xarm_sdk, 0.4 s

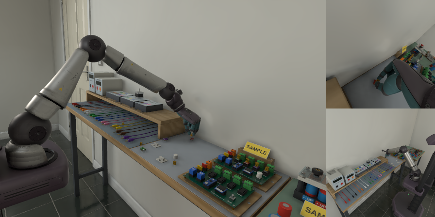R 679 -154 37, 17 5 -98, 46 -89 4, 0, tips 16 35 124, 16 54 126, 6 45 63, -10 43 56, -22 42 51. Base. Camera -24 -720 375, 65 72 -24, 75 -66 6
arm.set_servo_cartesian([678.9, -153.8, 37.3, 177.7, -10.1, 27.6])
arm.set_gripper_position(0)
arm.move_thumb(15.6, 35.5, 123.8)
arm.move_index(16.2, 54.3, 125.6)
arm.move_middle(6.3, 45.3, 62.7)
arm.move_ring(-10.3, 42.6, 55.9)
arm.move_little(-22.0, 42.0, 51.2)
base.move(0.0, 0.0, 0.0)

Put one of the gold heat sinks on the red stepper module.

arm.set_servo_cartesian([679.5, -155.2, 32.5, 172.8, -11.2, 28.3])
arm.move_thumb(16.9, 47.6, 119.7)
arm.move_index(18.3, 42.2, 121.1)
arm.move_middle(6.3, 45.3, 62.6)
arm.move_ring(-10.5, 42.9, 55.7)
arm.move_little(-21.7, 42.1, 51.3)
